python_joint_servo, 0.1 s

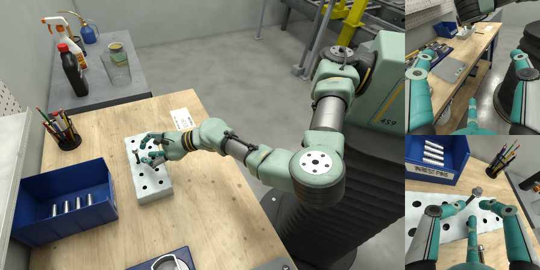R joints 87 -5 110 119 1 -49 19, 379 -660 93, 26 -84 -48, -95 -30 2, 30, tips 0 -23 147, 20 11 146, -20 11 146. L joints 57 34 -35 96 -90 97 -146, 476 62 234, -19 -92 -35, -94 7 34, 142, tips 0 82 147, 71 -41 147, -71 -41 147. Torso joints 397. Camera 725 -307 672, -62 -29 -73, -42 91 0
right.servo_j([1.519, -0.089, 1.924, 2.081, 0.017, -0.851, 0.334])
right.gripper.move(0.030)
right.move_thumb(0.000, -0.023, 0.147)
right.move_index(0.020, 0.011, 0.146)
right.move_middle(-0.020, 0.011, 0.146)
left.servo_j([1.002, 0.599, -0.603, 1.674, -1.576, 1.692, -2.550])
left.gripper.move(0.142)
left.move_thumb(0.000, 0.082, 0.147)
left.move_index(0.071, -0.041, 0.147)
left.move_middle(-0.071, -0.041, 0.147)
torso.move(0.397)

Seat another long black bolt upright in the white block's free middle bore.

right.servo_j([1.680, -0.010, 1.939, 2.179, -0.213, -1.026, 0.306])
right.gripper.move(0.034)
right.move_thumb(0.000, -0.025, 0.146)
right.move_index(0.022, 0.013, 0.146)
right.move_middle(-0.022, 0.013, 0.146)
left.servo_j([1.002, 0.599, -0.603, 1.674, -1.576, 1.692, -2.549])
